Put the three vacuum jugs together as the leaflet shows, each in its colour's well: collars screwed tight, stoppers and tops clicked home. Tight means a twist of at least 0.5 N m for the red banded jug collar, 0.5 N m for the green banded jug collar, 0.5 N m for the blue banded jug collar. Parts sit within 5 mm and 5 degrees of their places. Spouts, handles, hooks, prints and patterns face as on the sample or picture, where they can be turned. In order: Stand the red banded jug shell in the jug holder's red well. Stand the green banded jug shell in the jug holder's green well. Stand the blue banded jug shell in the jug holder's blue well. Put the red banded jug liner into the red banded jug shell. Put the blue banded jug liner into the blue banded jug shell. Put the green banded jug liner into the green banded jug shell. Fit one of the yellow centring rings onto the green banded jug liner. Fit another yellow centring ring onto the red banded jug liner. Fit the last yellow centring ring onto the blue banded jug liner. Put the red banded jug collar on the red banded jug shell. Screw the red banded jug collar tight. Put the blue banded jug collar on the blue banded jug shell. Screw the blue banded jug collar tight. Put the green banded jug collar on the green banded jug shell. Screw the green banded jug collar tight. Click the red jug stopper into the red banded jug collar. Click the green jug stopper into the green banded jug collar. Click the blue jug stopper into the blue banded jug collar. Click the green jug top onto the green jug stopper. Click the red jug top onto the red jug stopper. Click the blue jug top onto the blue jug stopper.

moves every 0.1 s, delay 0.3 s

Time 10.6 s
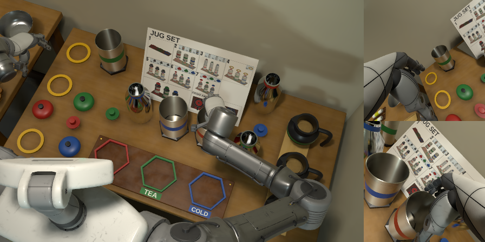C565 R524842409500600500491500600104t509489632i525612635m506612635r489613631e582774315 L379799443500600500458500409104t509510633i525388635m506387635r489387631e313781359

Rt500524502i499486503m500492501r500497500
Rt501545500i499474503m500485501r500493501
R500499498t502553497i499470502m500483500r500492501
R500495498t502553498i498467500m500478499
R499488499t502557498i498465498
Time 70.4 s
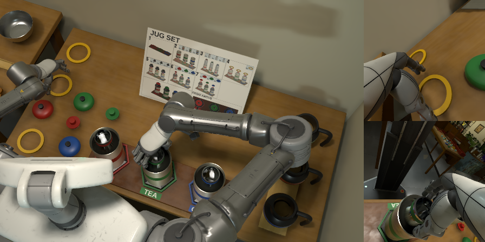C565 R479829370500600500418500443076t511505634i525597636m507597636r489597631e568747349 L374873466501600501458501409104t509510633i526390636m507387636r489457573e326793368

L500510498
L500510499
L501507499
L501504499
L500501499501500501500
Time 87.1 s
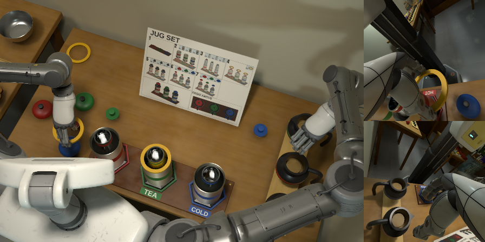C565 R601806373500600500418500443076t511505634i525597636m507597636r489597631e592731314 L410821391500600499493501600095t510503634i526391636m507393635r489453560e330750400

R499499499 L538504491500495500500t499479502
L527505493500496499500t499479502
L517504495t499479501
L507502497500499499500t499479501
Lt499479501
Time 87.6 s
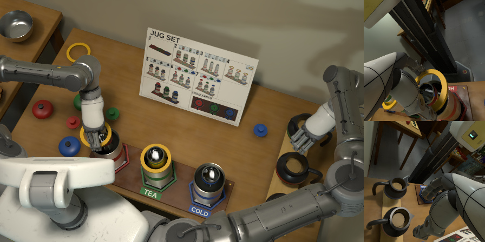C565 R601806374500600500418500443076t511505634i525597636m507597636r489597631e592731314 L432821387499600498484502599095t510503634i526391636m507393635r489453560e345761408

Lt499479501
Lt499479501
Lt499479501
L500499499t499479501
L500500499t499479501
L499501499500500499500t499479501
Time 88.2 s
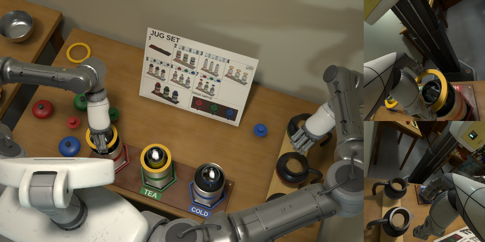C565 R601806373500600500418500443076t511505634i525597636m507597636r489597631e592731314 L434821386500600498483502598095t510503634i526391636m507393635r489453560e347762408

L498504500499500498500t499479501
L498509500499500497500t499479501
L499515500t499479501
L500519499t499479501
L500519499t499479501
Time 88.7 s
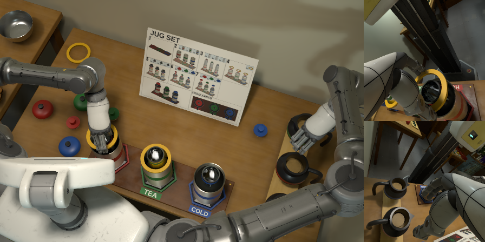C565 R601806373500600500418500443076t511505634i525597636m507597636r489597631e592731314 L434824386503600497483503598095t510503634i526391636m507393635r489453560e346764407

L499516499t499479501
L499512499t499479501
L499508499t499479501
L499504499t499489501i500504501m500507500
Lt500500501i500501500m500501500
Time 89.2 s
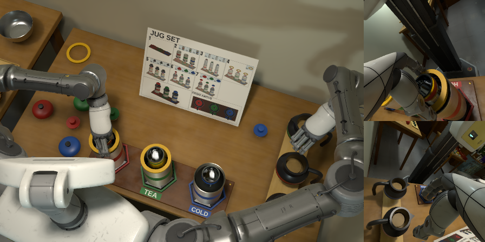C565 R601806374500600500418500443076t511505634i525597636m507597636r489597631e592731314 L434833386503600497483504598095t510503634i526391636m507393635r489453560e346769405

Lt500501500i499500500m500499500
Li499500500
Li500501500m500499500
Lt500501500m500499500
Lt500503500m500496500
Lm500497500
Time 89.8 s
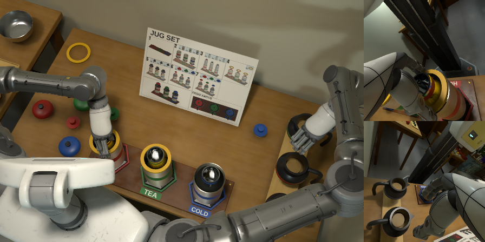C565 R601806373500600500418500443076t511505634i525597636m507597636r489597631e592731314 L434834386503600497483503598099t509506633i525390636m507391635r489453560e346770405

Lt500501500
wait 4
Li500502500
Li500504501
Li500505501
Li500507502
Li500504501
